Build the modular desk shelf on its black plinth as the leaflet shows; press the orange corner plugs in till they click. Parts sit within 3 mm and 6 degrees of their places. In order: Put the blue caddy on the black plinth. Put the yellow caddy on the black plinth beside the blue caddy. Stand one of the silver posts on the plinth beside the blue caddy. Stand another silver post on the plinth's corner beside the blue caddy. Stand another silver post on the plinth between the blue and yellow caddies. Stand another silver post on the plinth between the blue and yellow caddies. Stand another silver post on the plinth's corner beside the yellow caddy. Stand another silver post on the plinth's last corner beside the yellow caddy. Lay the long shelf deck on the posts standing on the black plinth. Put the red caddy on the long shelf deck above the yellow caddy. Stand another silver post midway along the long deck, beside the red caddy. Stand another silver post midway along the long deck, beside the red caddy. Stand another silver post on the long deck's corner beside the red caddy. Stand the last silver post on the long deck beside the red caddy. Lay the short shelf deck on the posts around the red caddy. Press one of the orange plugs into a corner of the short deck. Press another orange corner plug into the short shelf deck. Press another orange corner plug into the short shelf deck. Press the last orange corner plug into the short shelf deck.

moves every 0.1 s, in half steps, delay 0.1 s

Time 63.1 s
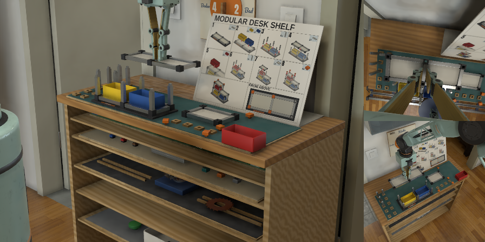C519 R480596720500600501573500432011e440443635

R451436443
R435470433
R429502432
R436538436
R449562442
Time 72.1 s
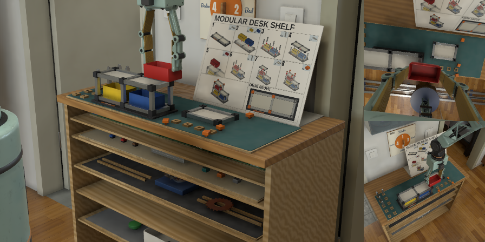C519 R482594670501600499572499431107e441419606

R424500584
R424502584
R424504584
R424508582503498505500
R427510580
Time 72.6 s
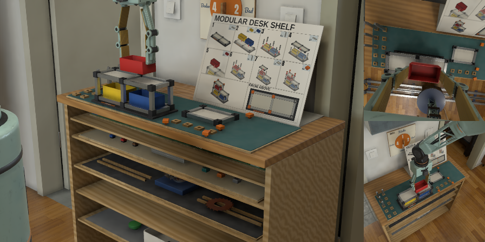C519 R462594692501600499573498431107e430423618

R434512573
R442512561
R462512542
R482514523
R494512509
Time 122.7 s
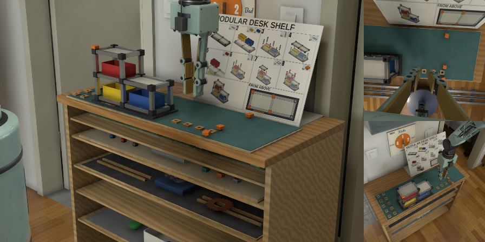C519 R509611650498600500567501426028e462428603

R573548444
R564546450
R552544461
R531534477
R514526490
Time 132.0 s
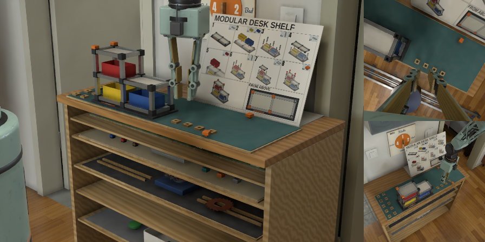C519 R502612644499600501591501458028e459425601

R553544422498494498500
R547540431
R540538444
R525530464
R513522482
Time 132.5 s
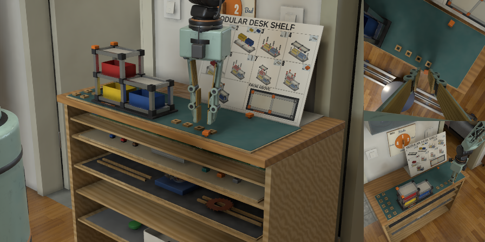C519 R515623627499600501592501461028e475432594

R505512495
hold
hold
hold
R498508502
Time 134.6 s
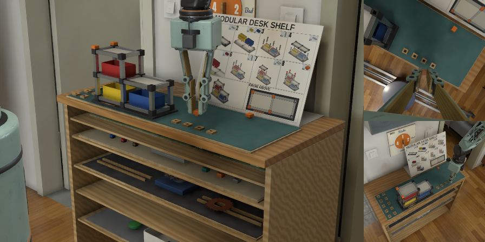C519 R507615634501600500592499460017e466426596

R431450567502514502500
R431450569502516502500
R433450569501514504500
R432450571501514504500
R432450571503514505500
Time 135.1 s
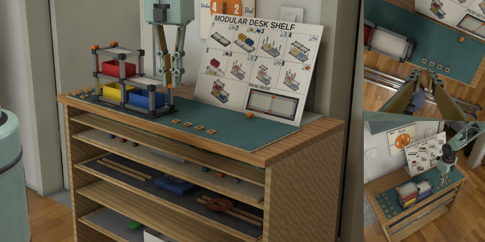C519 R490601652502600499586498449017e448419601

R431454569504514503500
R430454571502514502500
R430452571501516504500
R430454571501516504500
R430458571501514504500
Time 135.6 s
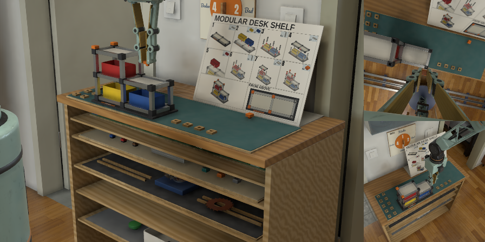C519 R471588670502600499578498438017e432414604

R430464571502510502500
R437478566502506502500
R447494556
R467512537504502503500
R483520515
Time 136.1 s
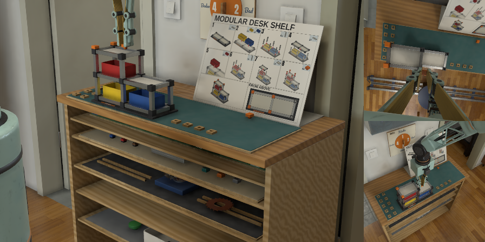C519 R454580688501600498573498432017e421415610

R495514503504500503500
hold
R502500500
hold
hold
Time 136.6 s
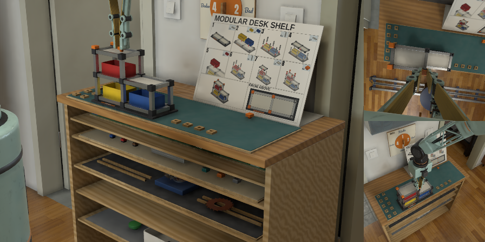C519 R452583690500600500573500432017e421416611

hold
R500508500
R500518500
R500522500
R500520500
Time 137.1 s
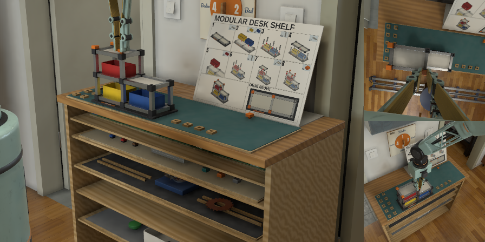C519 R452585690500600500573500432017e422417612

R500520498
R500528500
R500528500
R500526500
R500512500
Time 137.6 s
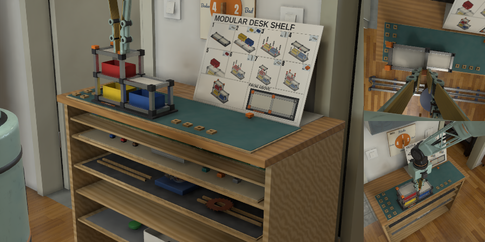C519 R452587690500600500573500432017e422417613

R500500500
R500498500
hold
hold
R500500500500500500511
hold
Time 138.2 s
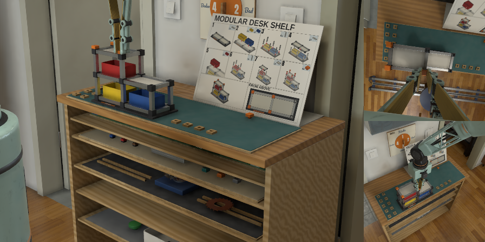C519 R452586690500600500573500432017e422417613

hold
hold
hold
hold
R504490499
R511474496
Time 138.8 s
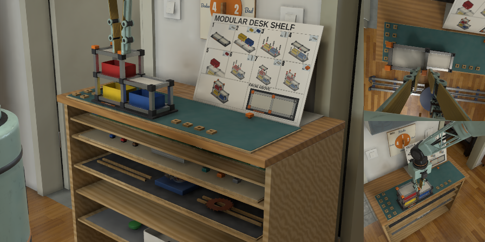C519 R452586690500600500573500432028e422417613

R532466492
R562468485
R587486479500502500500
R598506473
R600526473500504500500
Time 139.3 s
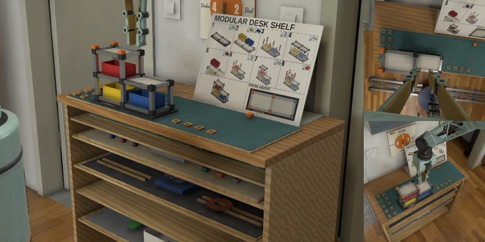C519 R467580686500600500572500431028e427415608

R600536475
R596540475498504498500
R594544474499504496500
R594546476501504496500
R594548476501504496500
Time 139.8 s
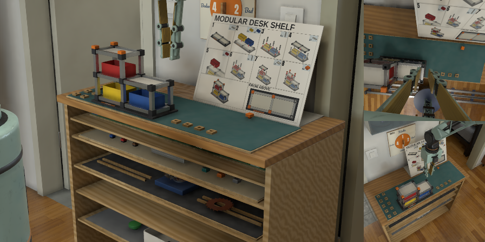C519 R492590679498600500570501429028e444422609

R594550476
R592550476501504496500
R592550476501504496500
R593550478501504496500
R591554478499504496500
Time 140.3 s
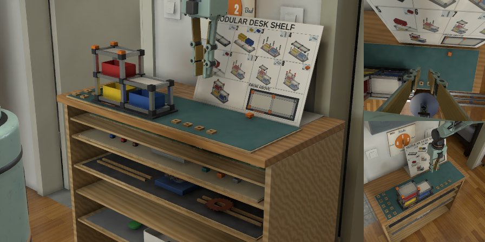C519 R517603673498600500568501426028e462433610

R591554478
R591554478501502494500
R589554479
R583552480501502496500
R572550484
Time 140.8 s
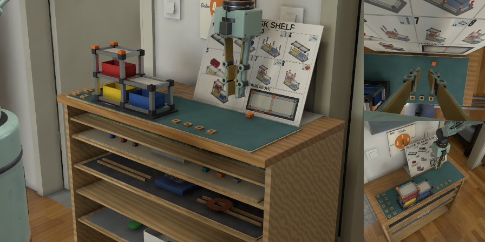C519 R541617667498600500566501425028e479447610

R549542488
R525532494
R508520499
hold
hold
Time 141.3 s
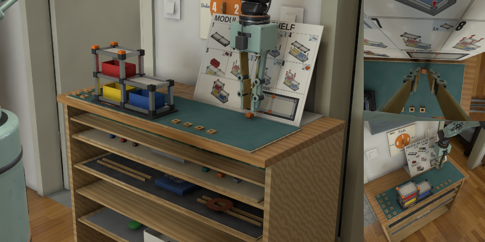C519 R550626664499600499566500425028e488457611

hold
hold
R500510500
R500520500
R500522500
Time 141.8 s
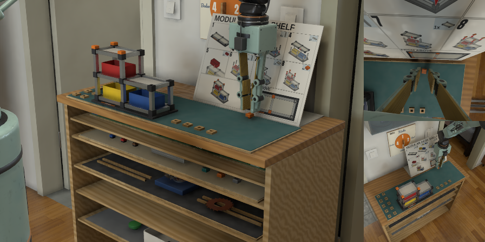C519 R550627664500600500566500425028e488457611

R500516502500500500472
R500510502
R500508500
hold
hold
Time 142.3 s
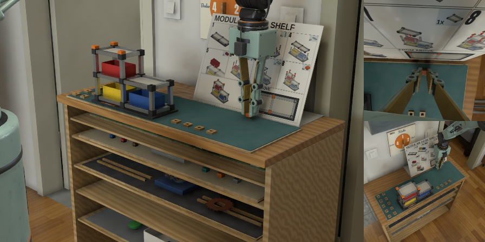C519 R550630665500600500566500425017e489459612

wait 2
R500482500
R496458501
R469436513
R442432528
R420440536
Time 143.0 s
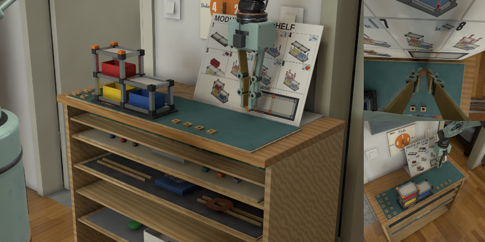C519 R548622665500600500566500424017e486453610

R413446541498498502500
R409452543500496502500
R407452542499496504500
R407454542499496504500
R407456542499496504500
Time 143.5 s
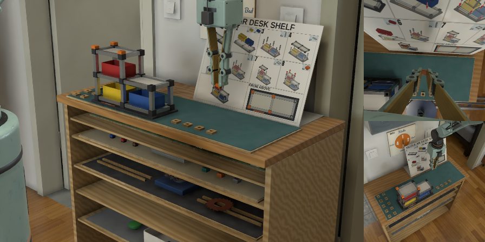C519 R525607676502600500567499426017e468440614

R407456542499494504500
R409452545
R409452545499496504500
R409450543499496504500
R411450543500496502500
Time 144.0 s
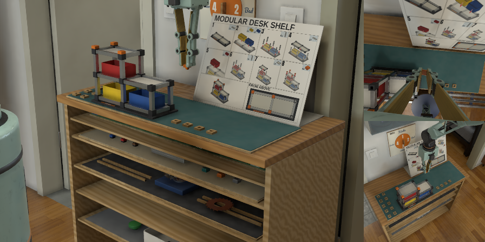C519 R501595688501600500570499428017e450431616

R411448543500496502500
R411450543499496504500
R411454543501496504500
R418472540
R429492534
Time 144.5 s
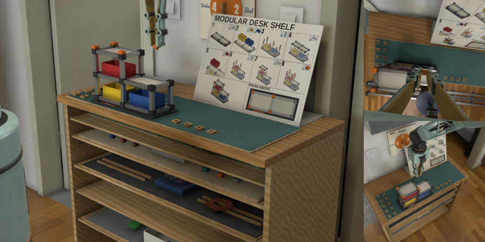C519 R477582699501600499572499431017e434424617

R455510522
R478516510
R493512503
R500506500
hold
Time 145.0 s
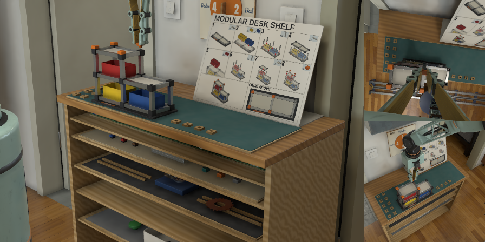C519 R466583704500600500573500431017e429424620

hold
R498510502
R498518502
R500522500
R500520498
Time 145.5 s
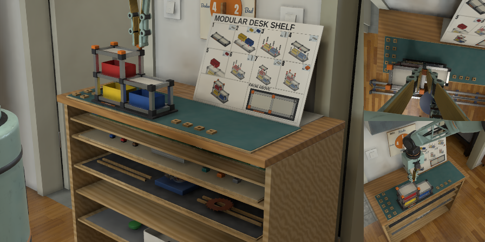C519 R466585704500600500573500431017e429425621

R500520500
R500526500
R500528500
R500526500
R498514500
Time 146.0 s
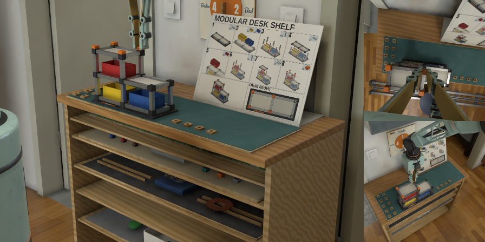C519 R466586704500600500573500431017e430426622

R498502500
R500500498
R500500500
R500500500
hold
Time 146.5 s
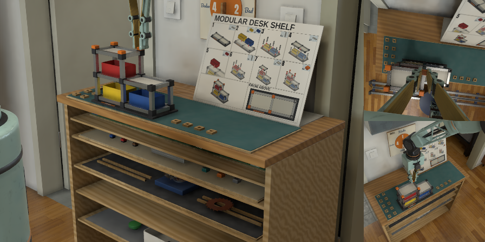C519 R466586704500600500573500431017e429426621

R500500500500500500511
hold
hold
hold
hold
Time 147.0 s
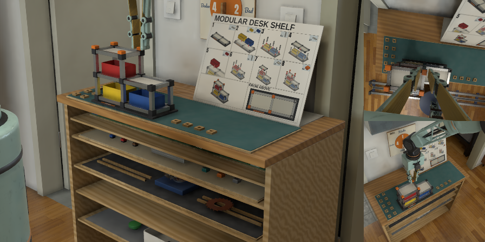C519 R466586704500600500573500431028e429426621

hold
R498498498
R492484488
R482466474
R467446456
R456436439498500500540
R448432430498500500540
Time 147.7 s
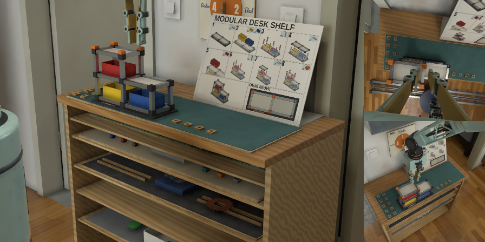C519 R462580699500600501573500431028e426420615

R444438427498500502540
R443444423498500502539
R445450423
R450464428
R458484440
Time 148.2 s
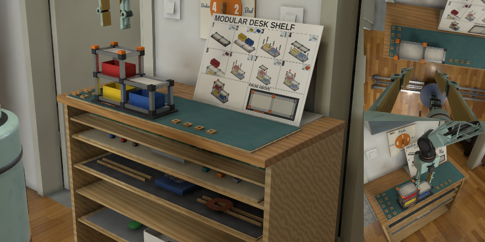C519 R448564680501600502573500431080e414404593

R472504462
R487514481
R497514495
hold
hold
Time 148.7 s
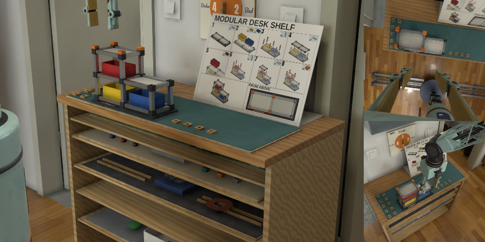C519 R441564671501600501573500431080e410400587

hold
hold
hold
hold
hold
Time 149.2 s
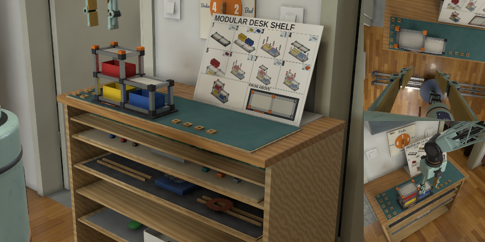C519 R441563671500600500573500431080e410400588

hold
hold
hold
hold
hold
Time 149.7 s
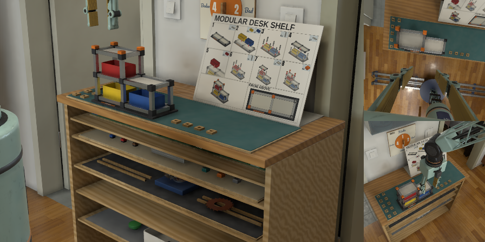C519 R441563671500600500573500431080e410400588

done
